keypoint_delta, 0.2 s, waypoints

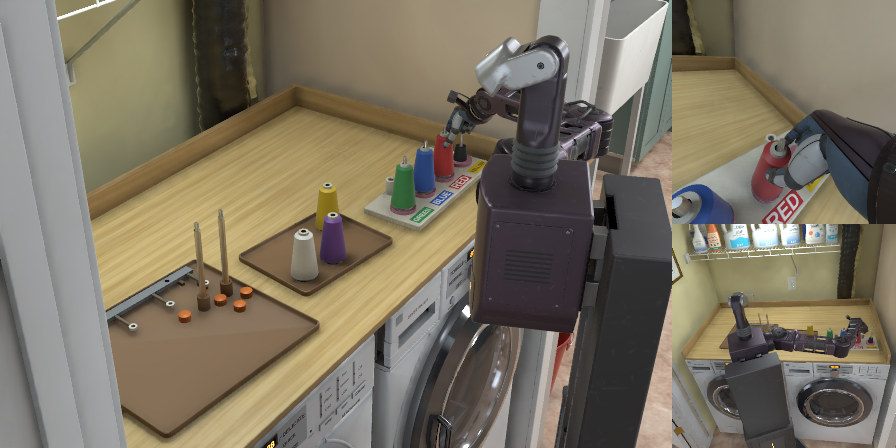R 252 937 1920, -45 89 5, 7 -2 100, 20, tips 13 17 105, 13 61 105, 5 37 53, -8 36 47, -18 35 42. Base. Camera 1054, 0 52 85, 100 0 0

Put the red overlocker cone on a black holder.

R500500500500501495501501504t500496500i500503500m500500500r500499500l500500500 B500500500
